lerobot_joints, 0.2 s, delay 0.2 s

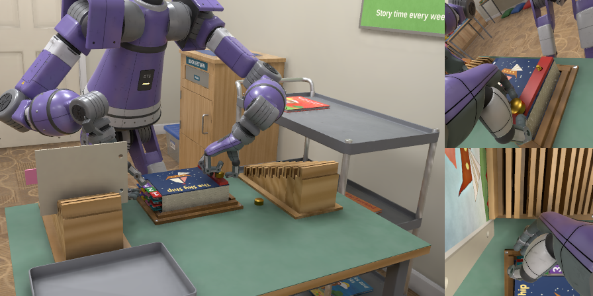R joints 7 40 6 126 50 -84 159, 392 -256 92, 66 57 -50, -38 -32 -87, 27, tips 15 26 124, 21 68 125, 4 68 125, -12 69 122. L joints 81 14 -73 69 95 -87 -94, 428 -19 73, 1 0 -100, 80 60 0, 18, tips 17 -24 106, 17 -70 108, 6 -43 74, -10 -40 66. Torso joints 457. Base. Camera 1275 -801 538, -70 65 -31, 67 74 4
{"right_j1.pos": 7.1, "right_j2.pos": 39.5, "right_j3.pos": 5.8, "right_j4.pos": 125.9, "right_j5.pos": 49.8, "right_j6.pos": -83.8, "right_j7.pos": 158.7, "right_grip.pos": 28, "right_thumb_x.pos": 15.3, "right_thumb_y.pos": 25.7, "right_thumb_z.pos": 124.5, "right_index_x.pos": 20.9, "right_index_y.pos": 68.0, "right_index_z.pos": 125.3, "right_middle_x.pos": 4.1, "right_middle_y.pos": 68.0, "right_middle_z.pos": 125.3, "right_ring_x.pos": -12.4, "right_ring_y.pos": 69.0, "right_ring_z.pos": 121.7, "left_j1.pos": 80.6, "left_j2.pos": 14.1, "left_j3.pos": -73.2, "left_j4.pos": 69.3, "left_j5.pos": 94.9, "left_j6.pos": -87.3, "left_j7.pos": -93.7, "left_grip.pos": 19, "left_thumb_x.pos": 17.5, "left_thumb_y.pos": -23.7, "left_thumb_z.pos": 106.1, "left_index_x.pos": 17.0, "left_index_y.pos": -69.9, "left_index_z.pos": 108.0, "left_middle_x.pos": 5.7, "left_middle_y.pos": -43.1, "left_middle_z.pos": 74.4, "left_ring_x.pos": -9.9, "left_ring_y.pos": -40.4, "left_ring_z.pos": 65.8, "t1.pos": 457.0, "forward.pos": 0.0, "left.pos": 0.0, "turn_left.pos": 0.0}

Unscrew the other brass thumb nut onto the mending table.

{"right_j1.pos": 7.0, "right_j2.pos": 39.5, "right_j3.pos": 5.7, "right_j4.pos": 125.9, "right_j5.pos": 49.8, "right_j6.pos": -83.8, "right_j7.pos": 158.7, "right_grip.pos": 29, "right_thumb_x.pos": 15.2, "right_thumb_y.pos": 25.6, "right_thumb_z.pos": 124.5, "right_index_x.pos": 20.9, "right_index_y.pos": 68.7, "right_index_z.pos": 124.9, "right_middle_x.pos": 4.1, "right_middle_y.pos": 68.2, "right_middle_z.pos": 125.4, "right_ring_x.pos": -12.4, "right_ring_y.pos": 68.9, "right_ring_z.pos": 121.7, "left_j1.pos": 89.2, "left_j2.pos": -1.6, "left_j3.pos": -87.4, "left_j4.pos": 52.3, "left_j5.pos": 92.8, "left_j6.pos": -106.5, "left_j7.pos": -138.2, "left_grip.pos": 19, "left_thumb_x.pos": 17.4, "left_thumb_y.pos": -23.7, "left_thumb_z.pos": 106.2, "left_index_x.pos": 17.0, "left_index_y.pos": -70.0, "left_index_z.pos": 108.0, "left_middle_x.pos": 5.7, "left_middle_y.pos": -43.1, "left_middle_z.pos": 74.5, "left_ring_x.pos": -9.9, "left_ring_y.pos": -40.6, "left_ring_z.pos": 65.3, "t1.pos": 457.0, "forward.pos": 0.0, "left.pos": 0.1, "turn_left.pos": 0.0}
